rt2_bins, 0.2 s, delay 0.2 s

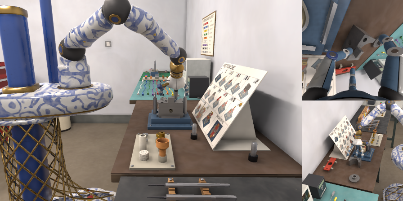R 537 -25 84, 11 48 -87, 21 84 50, 91, tips 0 -8 147, 66 38 147, -66 38 147. Base. Camera 179 -1050 337, 22 95 -24, 97 -23 -1

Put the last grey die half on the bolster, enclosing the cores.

0 128 128 128 128 128 128 73 128 127 128 128 128 128 128 128 128 128 128 128
